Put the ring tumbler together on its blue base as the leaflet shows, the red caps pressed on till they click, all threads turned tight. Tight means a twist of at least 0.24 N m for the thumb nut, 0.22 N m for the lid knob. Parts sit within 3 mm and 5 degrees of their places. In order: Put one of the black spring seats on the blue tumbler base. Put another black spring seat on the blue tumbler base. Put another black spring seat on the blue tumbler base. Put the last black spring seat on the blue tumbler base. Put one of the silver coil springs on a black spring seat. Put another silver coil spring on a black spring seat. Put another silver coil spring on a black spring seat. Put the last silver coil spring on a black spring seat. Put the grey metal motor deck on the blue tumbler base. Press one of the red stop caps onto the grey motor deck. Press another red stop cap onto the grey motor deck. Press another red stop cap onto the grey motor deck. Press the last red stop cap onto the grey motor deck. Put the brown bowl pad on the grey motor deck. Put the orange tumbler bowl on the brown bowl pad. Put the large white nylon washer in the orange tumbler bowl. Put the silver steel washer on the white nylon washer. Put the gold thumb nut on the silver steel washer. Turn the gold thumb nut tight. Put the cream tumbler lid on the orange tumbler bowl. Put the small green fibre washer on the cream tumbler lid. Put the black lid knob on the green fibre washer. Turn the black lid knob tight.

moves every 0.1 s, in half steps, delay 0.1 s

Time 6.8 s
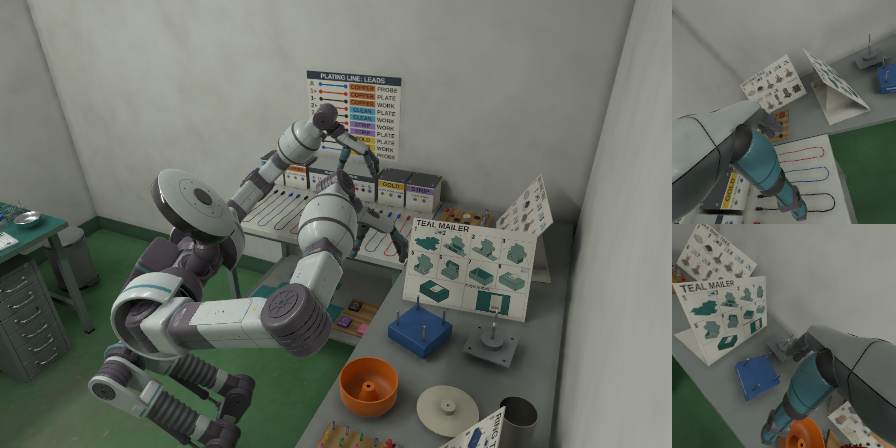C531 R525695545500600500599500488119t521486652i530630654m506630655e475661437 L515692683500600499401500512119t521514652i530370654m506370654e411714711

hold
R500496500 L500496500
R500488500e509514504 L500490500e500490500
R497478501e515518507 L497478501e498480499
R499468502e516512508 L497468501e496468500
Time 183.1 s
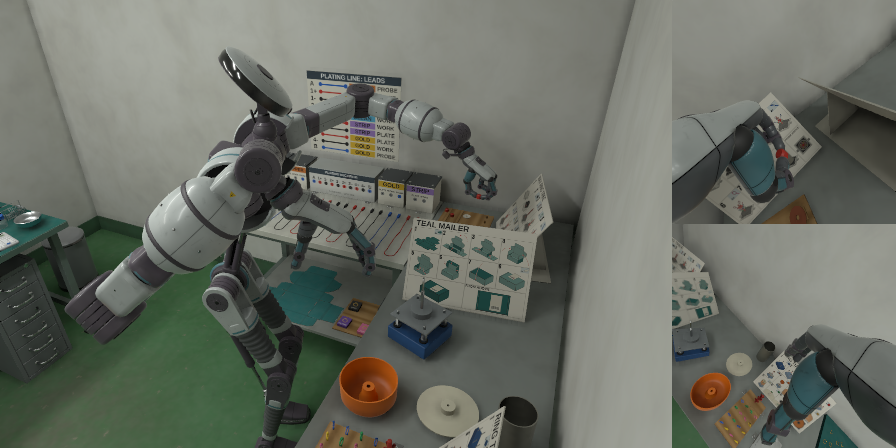C531 R493636449500600500599500489119t521486652i530630654m506630655e379651439 L628708648502600499417502555003t524459632i527426634m509444578e522636740

L453492396498506499500e525488473
L453490396498506499500e527486470
L450494397499506502500e533492464
L452490398500506500500e532490461
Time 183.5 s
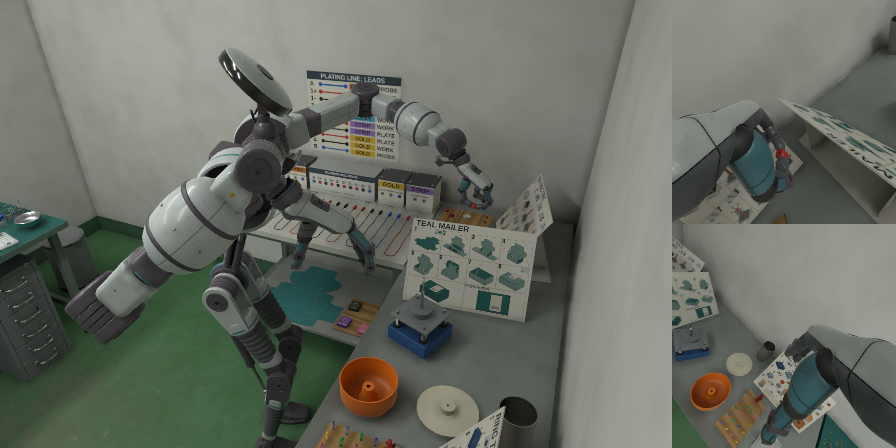C531 R493636450500600500599500489119t521486652i530630654m506630655e379652439 L618706626502600499419502559003t524459632i527426634m509444578e528634734

L451490395498506499500e534490458
L451490395498506499500e535488453
L450496397499506502500e538492448
L453488396498506499500e536488444
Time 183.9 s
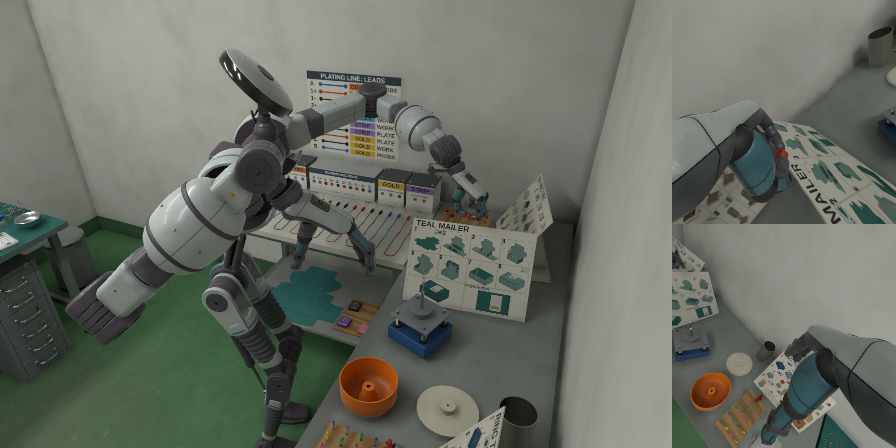C531 R493636449500600500599500489119t521486652i530630654m506630655e379652439 L608704605502600498421503562003t524459632i527426634m509444578e535631724

L452492398498506499500e537490438
L450490397498506499500e538492434
L450492397e539494432
L453492396498506499500e538494427
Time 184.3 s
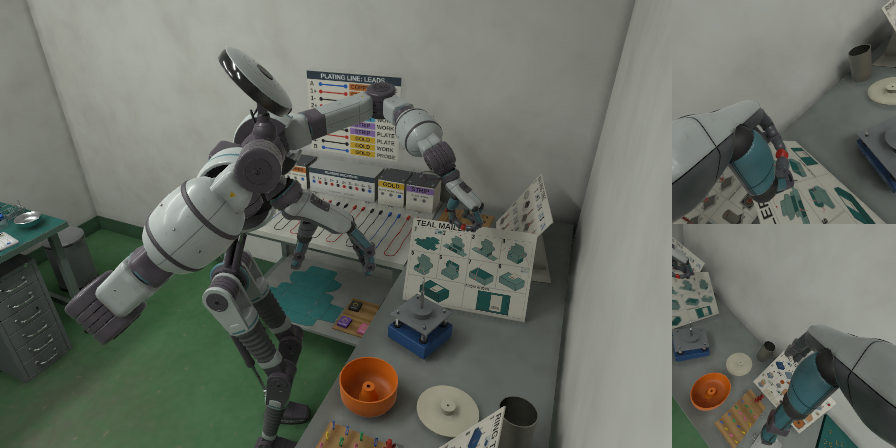C531 R493636450500600500599500489119t521486652i530630654m506630655e379651439 L599703586502600497424504565003t524459632i527426634m509444578e541630715

L453496396498506499500e535494423
L452502398498506499500e534498417
L451516399500506500500e535508413
L455534404498506499500e532522416
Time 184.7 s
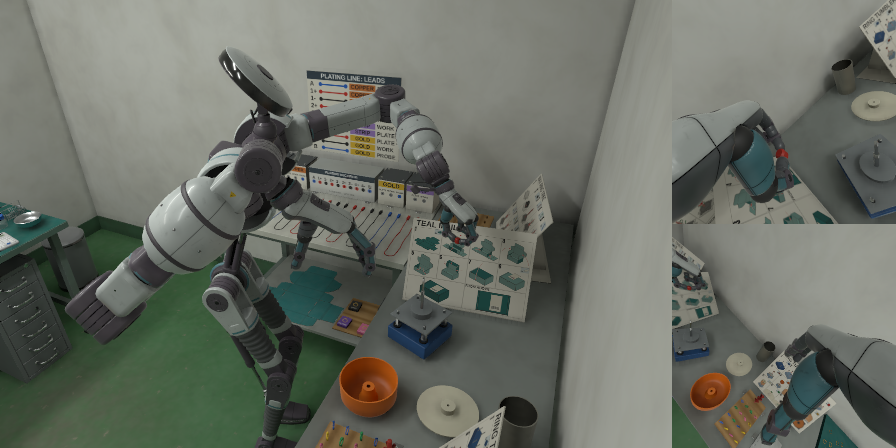C531 R493636449500600500599500489119t521486652i530630654m506630655e379651439 L588703562503600497426504568003t524459632i527426634m509444578e550629695

L459554412498506499500e528534423
L465578428498506499500e523550431
L475592443498506499500e518560445
L483604463498506499500e513570461
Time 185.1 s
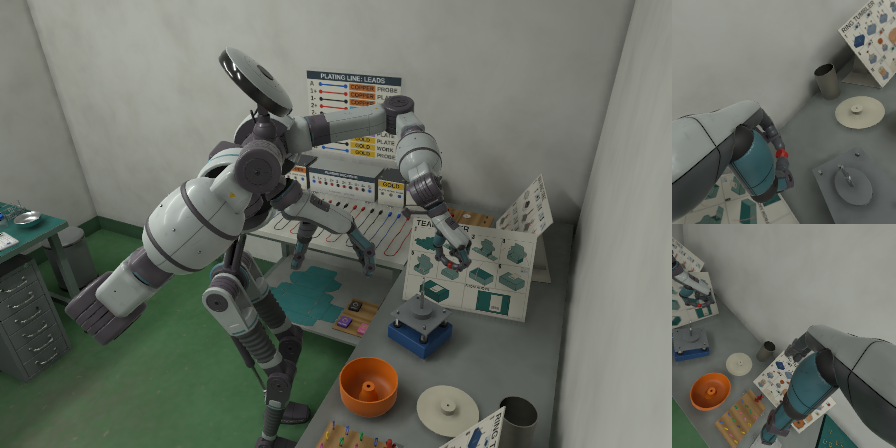C531 R493636449500600500599500489119t521486652i530630654m506630655e379651439 L581717546503600497429504571003t524459632i527426634m509444578e555638680

L489610481498506499500e506574475
L495602492e501570487
L498590499e498562492
L499578502e499554494
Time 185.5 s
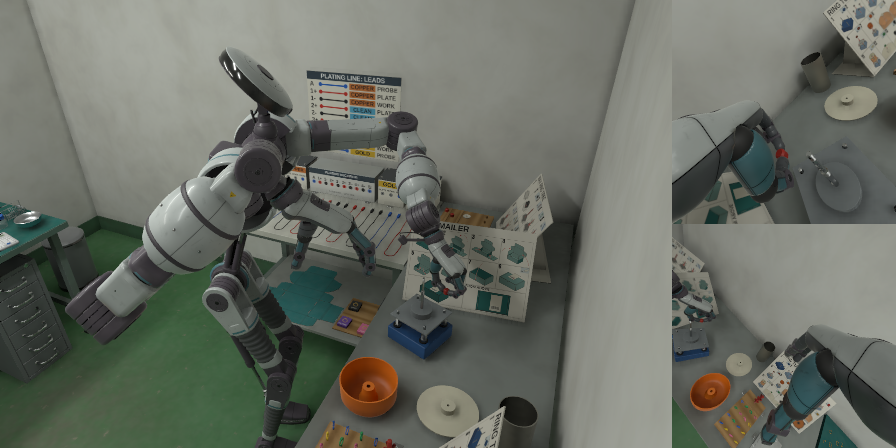C531 R493636450500600500599500489119t521486652i530630654m506630655e379652439 L580738544503600496431505573003t524459632i527426634m509444578e556651676

L502556501e498540496
L500538500
hold
L500504500
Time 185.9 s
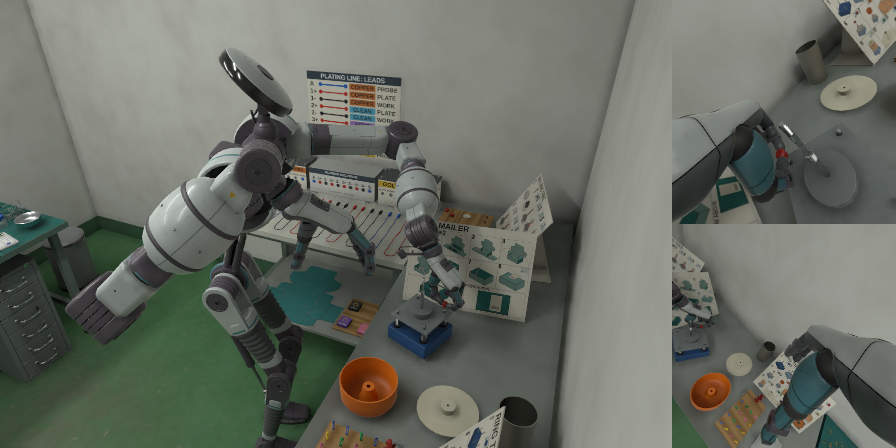C531 R493636449500600500599500489119t521486652i530630654m506630655e379652439 L580747544503600496431505572003t524459632i527426634m509444578e556657675

hold
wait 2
L502506501
L502512501
L501516503
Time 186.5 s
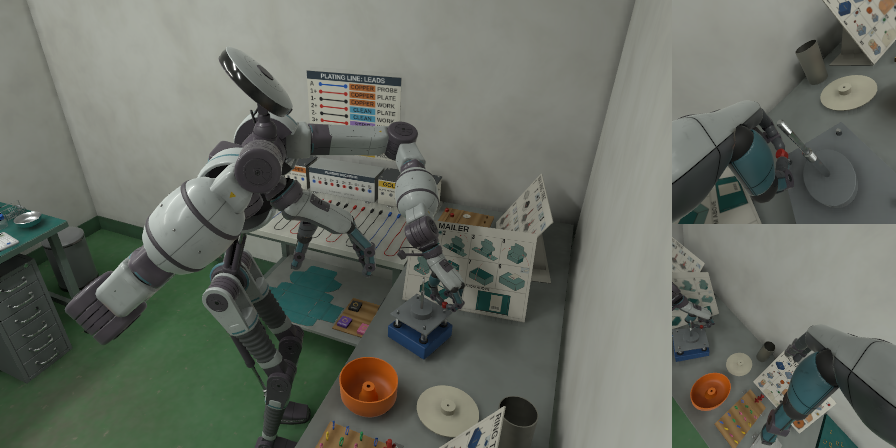C531 R493636449500600500599500489119t521486652i530630654m506630655e379652439 L580747544503600496431505572003t524459632i527426634m509444578e556658675

L500516500
L500516500
L500516500
hold
